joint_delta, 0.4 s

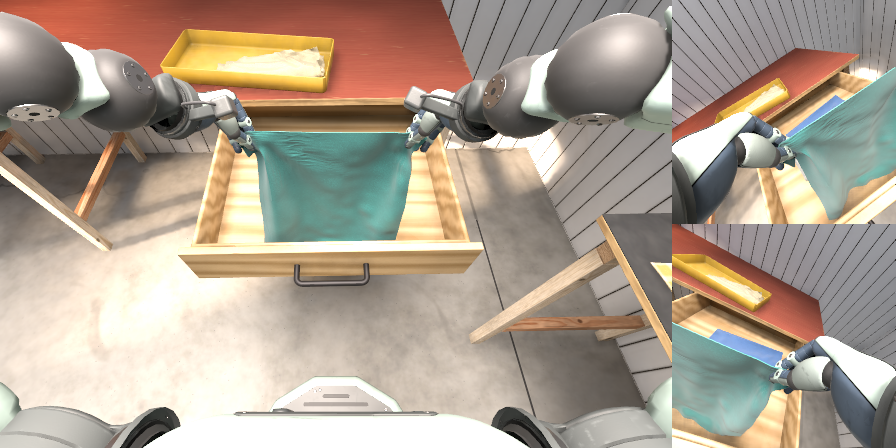R joints 149 37 52 124 50 2 14, 486 -115 1023, 8 37 -92, 98 -20 0, 0, tips 15 38 105, 19 44 106, 4 34 103, -10 39 102. L joints 145 46 56 123 49 -2 -4, 479 128 1024, 0 -37 -93, -100 0 0, 0, tips 12 -40 104, 19 -43 106, 3 -40 106, -11 -38 102. Torso joints 651. Base. Head 0 58. Camera 123 0 1370, 53 0 -85, 0 -100 0

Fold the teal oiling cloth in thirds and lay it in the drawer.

R471485490457481506473501t505540472i495472483m501492495r500501500 L473482490455479502473500t507463474i496525486m501514492r500500500 B500500500
